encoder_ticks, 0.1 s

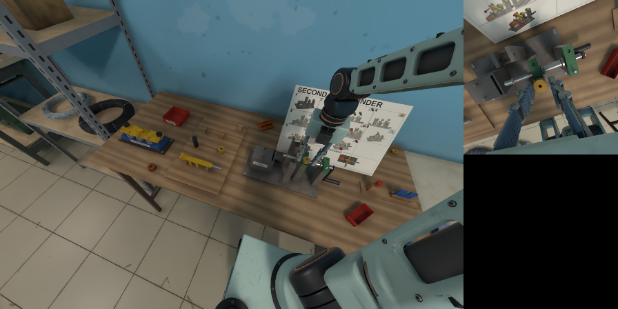R joints 45 15 55 121 -17 51 26, 410 27 156, 0 -1 -100, -10 -100 1, 36. Torso joints 344. Base. Camera -11 161 642, 56 21 -80, 34 -94 0
2557,2223,2677,3427,1852,2630,2345,36,344,0,0,2048

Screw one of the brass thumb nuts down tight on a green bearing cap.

2621,2250,2758,3427,1809,2641,2073,36,343,0,0,2048
